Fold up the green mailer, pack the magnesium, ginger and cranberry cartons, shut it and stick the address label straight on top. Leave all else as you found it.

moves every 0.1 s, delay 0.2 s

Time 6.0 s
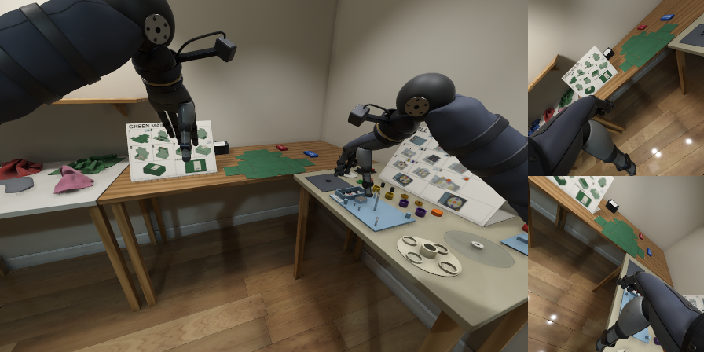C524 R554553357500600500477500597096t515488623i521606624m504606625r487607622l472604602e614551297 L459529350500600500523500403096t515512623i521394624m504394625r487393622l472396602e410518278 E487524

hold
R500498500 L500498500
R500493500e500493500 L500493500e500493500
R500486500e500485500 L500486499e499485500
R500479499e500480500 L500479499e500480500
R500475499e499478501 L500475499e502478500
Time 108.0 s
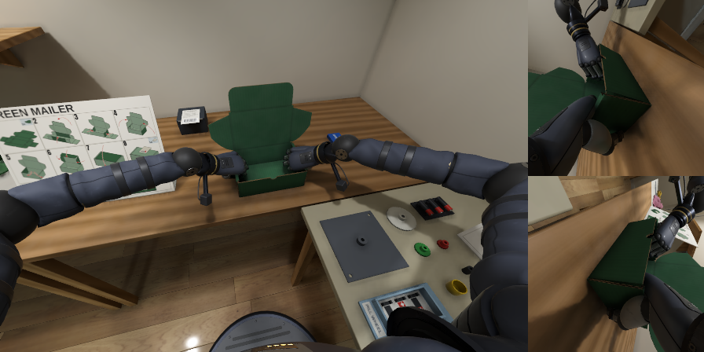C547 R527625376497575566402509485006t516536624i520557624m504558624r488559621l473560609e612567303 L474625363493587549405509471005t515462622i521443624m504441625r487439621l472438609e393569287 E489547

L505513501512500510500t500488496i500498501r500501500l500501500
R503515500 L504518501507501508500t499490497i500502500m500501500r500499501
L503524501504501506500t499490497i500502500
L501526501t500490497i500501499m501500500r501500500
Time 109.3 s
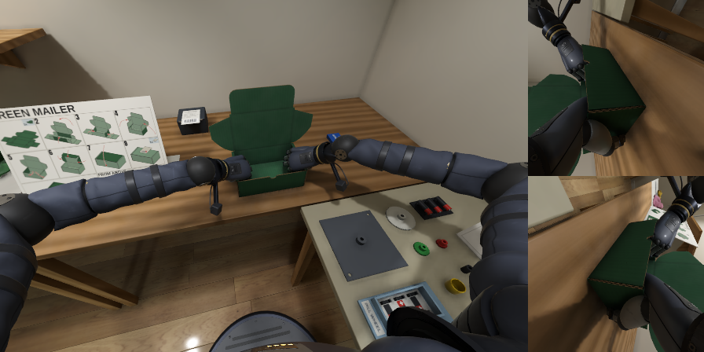C547 R527625377496575566402509485007t516536624i520556624m504558624r488559621l473560609e612567304 L475625364480577560404498471011t515468624i520444623m504440624r487440621l473440609e395573289 E489547

R504499504493499508500t500500499i500505500m500504500r500504500l500504500 L496498503498500492500t500527500i501470502l501478497
R504491505490499505500t501499499i500505500m500505500r500505500l500505500 L496490504493501492500t500516499i501475499m500489499r500488498
R502481503486498502500t500489500i500513501m500512501r500511500l500511501 L497480504489501494500t500505499i500490499r500494499
R499464500483498499500t500480501i500520501m500517501r500514500l500518501e490483514 L499464503484501495500i499500500e503475506
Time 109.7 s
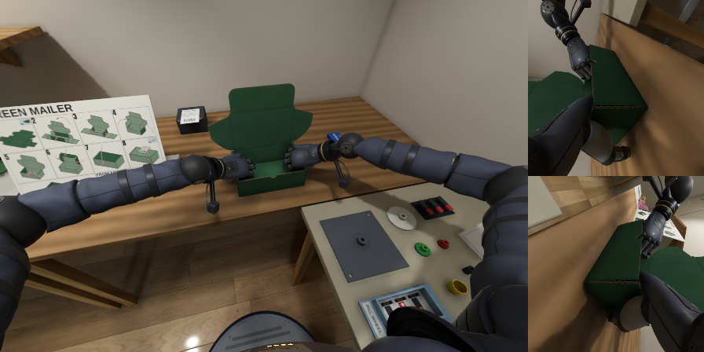C548 R527624376488581557401496485013t516533624i520560624m504561624r487563621l473563609e613568301 L475624363486582556405505470065t515494625i521413626m504415626r487415623l472412609e393572286 E489547

R499450500481498496500t499475501i500525501m500523501r500519501l499523500e485476518 L499450502481501494500i500504501m500499500
R503444501480501497500m500517500r500515501l500515499e486474516 L496444498481500492500
R509444499480505500500r500512500e492476509 L492444494483496491500i500502500
R523454492484513503500i501502500l500503499 L483454483486487491500i500501500
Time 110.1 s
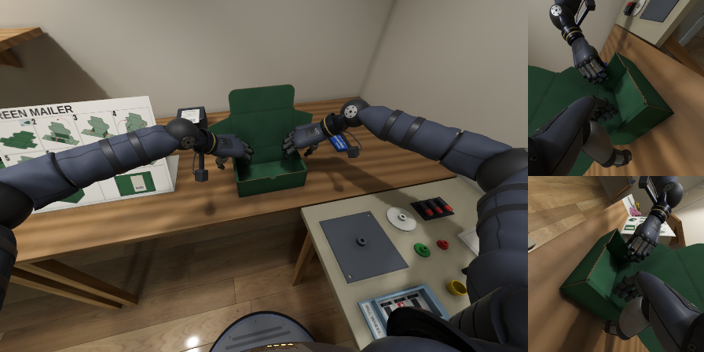C548 R527608375489594534401494484059t515510625i520584626m504583626r487581622l472587610e608562306 L474608363495594534405506469070t515495624i521410625m504411625r487411622l472409608e394562288 E489547

R538468486488522504500l500502500 L473467471490478492500
R547480481491527504500 L466480463494474493500
R549487480494528504500l500501500 L464487461496472493500
R548493481495528504500 L464493462496472494500
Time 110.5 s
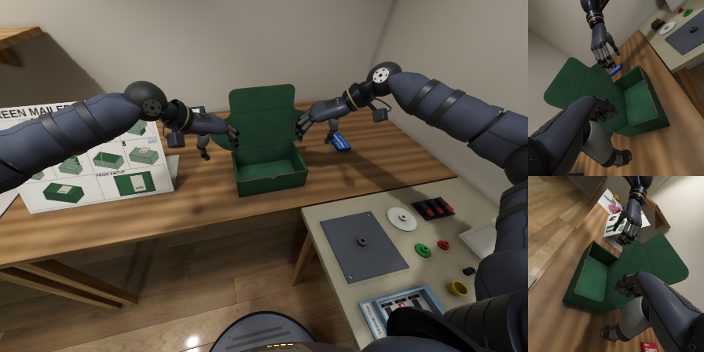C548 R540590371490598514401489510070t515504625i521589626m504589625r487590622l472591609e612554303 L465590353502599517416511447070t515495624i521411625m504411625r487411622l472409608e387552282 E489547

R547497482495527503500 L466497463497472495500
R532499488497518502500 L477499475498481497500
R512500495499507501500 Le495495490
L499502501499499500500
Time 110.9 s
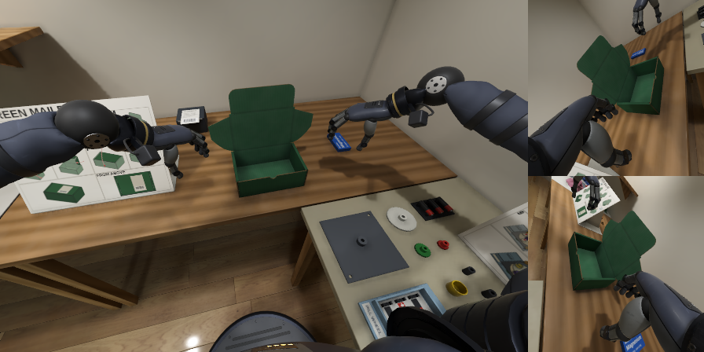C548 R560587363490599511414486549070t515504625i521589626m504589625r487590622l472592608e627553283 L450587337505599515446515417070t515495624i521411626m504411625r487411622l472409608e371550263 E489547

R500502502500500499500
hold
R500500499
hold
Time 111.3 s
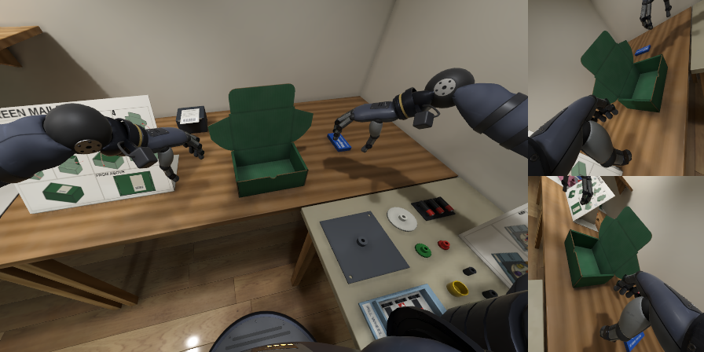C548 R561587362490599511416486552070t515504625i521589626m504589625r487590622l472592608e628553279 L449587336505599514448514416070t515495624i521411626m504411625r487411622l472409608e370548260 E489547

hold
L500501500
L500500498
hold
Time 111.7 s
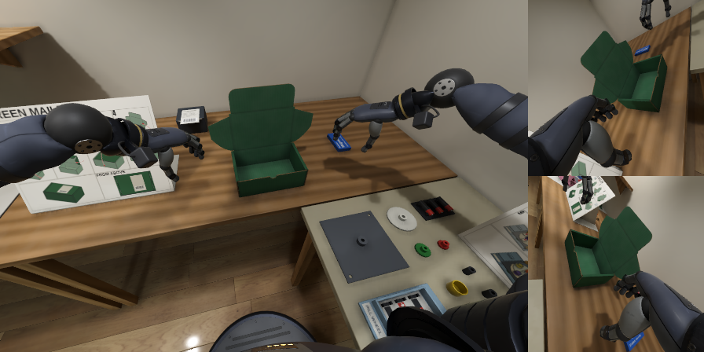C548 R561587362490599511416486552070t515504625i521589626m504589625r487590622l472592608e628553279 L449587336505599514448514416070t515495624i521411626m504411625r487411622l472409608e370548260 E489547

hold
hold
E504498
E522492
E550481
